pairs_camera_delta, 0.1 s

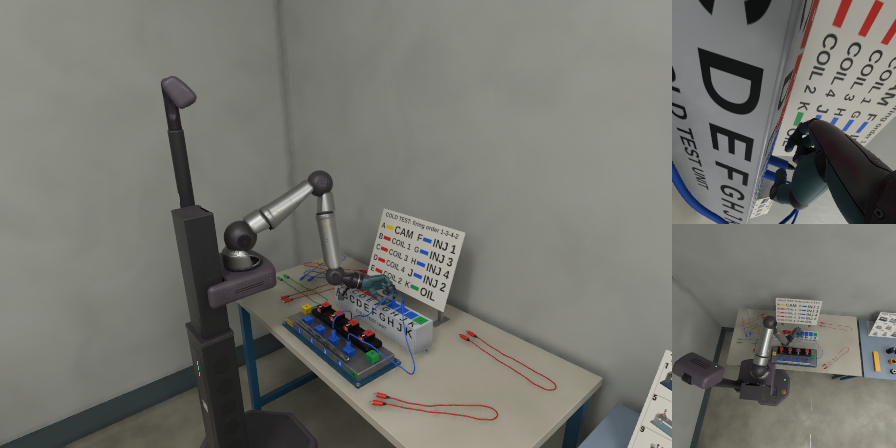R 215 286 1552, 69 55 -46, 68 -29 67, 15, tips 17 26 107, 17 68 108, 6 44 73, -10 40 63, -21 40 56. Base. Camera 903, -4 -95 -32

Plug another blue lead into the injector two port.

position x=-17 y=-26 z=+7 rotation rx=+0.6 ry=-0.5 rz=-0.2 grip=+6 thumb thumb_x=-1 thumb_y=-6 thumb_z=+0 index index_x=-1 index_y=+6 index_z=+0 middle middle_x=+0 middle_y=+0 middle_z=+0 ring ring_x=+0 ring_y=+0 ring_z=+2 little little_x=+1 little_y=+0 little_z=+1 | base forward=+0 left=+0 turn_left=+0.0
